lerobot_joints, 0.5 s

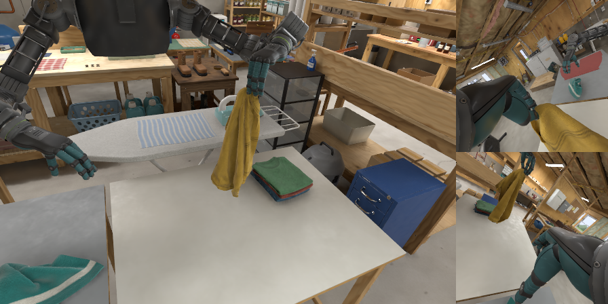R joints 35 33 -21 84 77 -70 -45, 626 -218 299, 13 22 -97, 51 82 25, 96, tips 15 -12 123, 21 106 124, 4 106 125, -13 107 122. L joints 54 48 -30 83 98 -69 -40, 641 271 475, 22 -32 -92, -50 77 -39, 0, tips 16 -37 124, 21 -52 126, 4 -45 125, -12 -47 122. Torso joints 511. Base. Camera 1248 -65 740, -75 34 -57, 38 92 5
{"right_j1.pos": 35.4, "right_j2.pos": 33.4, "right_j3.pos": -20.7, "right_j4.pos": 83.7, "right_j5.pos": 76.8, "right_j6.pos": -69.9, "right_j7.pos": -44.8, "right_grip.pos": 100, "right_thumb_x.pos": 14.9, "right_thumb_y.pos": -12.0, "right_thumb_z.pos": 123.1, "right_index_x.pos": 21.1, "right_index_y.pos": 105.7, "right_index_z.pos": 124.2, "right_middle_x.pos": 4.0, "right_middle_y.pos": 106.3, "right_middle_z.pos": 125.3, "right_ring_x.pos": -12.5, "right_ring_y.pos": 106.7, "right_ring_z.pos": 121.6, "left_j1.pos": 54.4, "left_j2.pos": 48.1, "left_j3.pos": -29.5, "left_j4.pos": 82.6, "left_j5.pos": 98.1, "left_j6.pos": -69.1, "left_j7.pos": -40.4, "left_grip.pos": 0, "left_thumb_x.pos": 16.4, "left_thumb_y.pos": -37.1, "left_thumb_z.pos": 124.4, "left_index_x.pos": 21.4, "left_index_y.pos": -51.9, "left_index_z.pos": 126.1, "left_middle_x.pos": 4.1, "left_middle_y.pos": -45.2, "left_middle_z.pos": 124.9, "left_ring_x.pos": -12.4, "left_ring_y.pos": -47.2, "left_ring_z.pos": 121.9, "t1.pos": 511.1, "forward.pos": 0.0, "left.pos": 0.0, "turn_left.pos": 0.0}

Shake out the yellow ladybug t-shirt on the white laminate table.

{"right_j1.pos": 35.3, "right_j2.pos": 33.6, "right_j3.pos": -20.7, "right_j4.pos": 83.8, "right_j5.pos": 76.6, "right_j6.pos": -69.7, "right_j7.pos": -44.6, "right_grip.pos": 100, "right_thumb_x.pos": 14.9, "right_thumb_y.pos": -12.0, "right_thumb_z.pos": 123.1, "right_index_x.pos": 21.1, "right_index_y.pos": 105.6, "right_index_z.pos": 124.3, "right_middle_x.pos": 3.9, "right_middle_y.pos": 106.3, "right_middle_z.pos": 125.3, "right_ring_x.pos": -12.6, "right_ring_y.pos": 106.7, "right_ring_z.pos": 121.6, "left_j1.pos": 54.8, "left_j2.pos": 47.9, "left_j3.pos": -29.7, "left_j4.pos": 81.8, "left_j5.pos": 98.3, "left_j6.pos": -70.0, "left_j7.pos": -41.0, "left_grip.pos": 0, "left_thumb_x.pos": 20.7, "left_thumb_y.pos": -77.1, "left_thumb_z.pos": 102.1, "left_index_x.pos": 18.1, "left_index_y.pos": -24.1, "left_index_z.pos": 111.5, "left_middle_x.pos": 5.8, "left_middle_y.pos": -34.7, "left_middle_z.pos": 117.7, "left_ring_x.pos": -12.4, "left_ring_y.pos": -47.2, "left_ring_z.pos": 121.9, "t1.pos": 511.1, "forward.pos": -0.1, "left.pos": 0.0, "turn_left.pos": 0.0}
